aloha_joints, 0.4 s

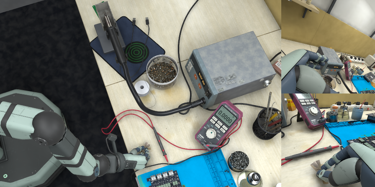R joints 103 31 -21 84 -42 32 26, 558 -420 11, 50 51 -71, 71 -70 0, 0, tips 14 32 105, 14 44 105, 6 36 60, -8 34 53. L joints 143 46 27 104 -18 -17 23, 543 105 382, -7 -97 -23, -99 4 14, 81, tips 13 10 103, 18 -89 104, 3 -89 105, -11 -90 102. Torso joints 679. Camera 461 -758 1355, 11 37 -92, 94 -33 -3
[2.492, 0.808, 0.469, 1.816, -0.318, -0.296, 0.409, 1.00, 0.013, 0.010, 0.103, 0.018, -0.089, 0.104, 0.003, -0.089, 0.105, -0.011, -0.090, 0.102, 1.798, 0.543, -0.365, 1.467, -0.741, 0.552, 0.453, 0.00, 0.014, 0.032, 0.105, 0.014, 0.044, 0.105, 0.006, 0.036, 0.060, -0.008, 0.034, 0.053, 0.679]

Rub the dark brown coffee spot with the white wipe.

[2.492, 0.807, 0.469, 1.814, -0.318, -0.296, 0.410, 1.00, 0.013, 0.010, 0.103, 0.018, -0.089, 0.104, 0.003, -0.089, 0.105, -0.011, -0.090, 0.102, 1.800, 0.534, -0.355, 1.472, -0.726, 0.556, 0.457, 0.01, 0.013, 0.033, 0.104, 0.014, 0.042, 0.105, 0.006, 0.036, 0.060, -0.008, 0.034, 0.053, 0.679]
